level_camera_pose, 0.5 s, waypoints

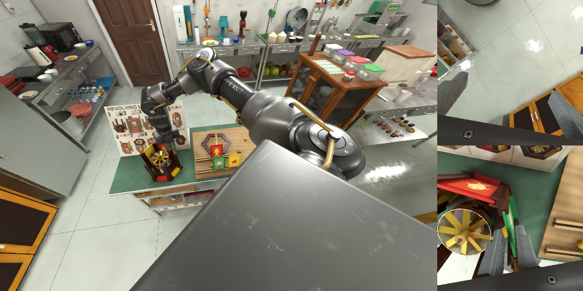R -245 599 472, 0 100 0, 85 0 52, 16. L -595 249 -105, 0 100 0, -65 0 -76, 110. Base. Head -49 51. Camera 747, 0 78 63, 100 0 0
R439650368500600500585500552016 L351562224500600500435500424110 B500500500 E500500

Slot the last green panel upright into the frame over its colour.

R450633366499600499565501576030
